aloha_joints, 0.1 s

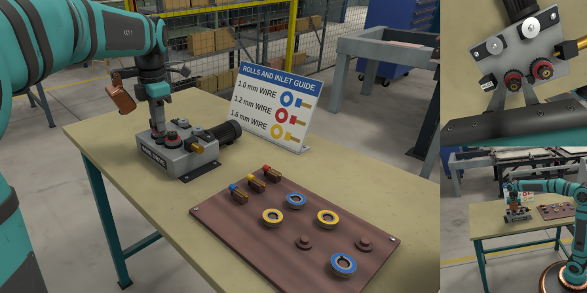R joints -52 -1 103 0 78 -126, 418 461 85, 0 0 -100, -3 -100 0, 32. Camera 174 -250 443, 45 74 -51, 85 -53 -2
[-0.911, -0.016, 1.801, 0.000, 1.357, -2.201, 0.29]

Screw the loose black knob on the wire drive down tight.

[-0.911, -0.016, 1.803, -0.001, 1.354, -1.581, 0.03]
